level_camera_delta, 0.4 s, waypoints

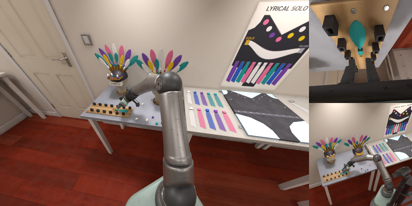R -283 549 618, -69 72 12, -16 0 -99, 22. Base. Head -27 40. Camera 612, 0 64 77, 100 0 0

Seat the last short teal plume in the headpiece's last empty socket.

R468537504500498503500 B500500500
